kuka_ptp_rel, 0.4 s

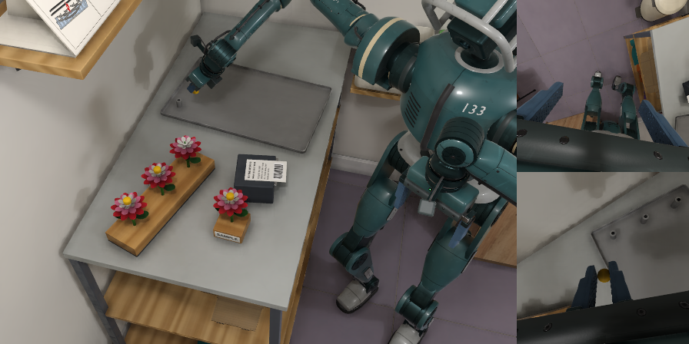R joints 39 106 -62 104 59 -65 -85, 309 -670 169, 10 -56 -82, -98 -18 1, 19. L joints 112 38 -77 104 -66 110 -108, 390 147 400, 0 0 -100, 0 -100 0, 110. Torso joints 425. Base. Camera 997 346 1197, -44 -47 -76, -73 68 0

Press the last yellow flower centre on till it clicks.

R: PTP_REL {A1 1.40, A2 -12.79, A3 9.54, A4 2.37, A5 -5.39, A6 -16.33, A7 1.94}
R: GRIP(0.0)
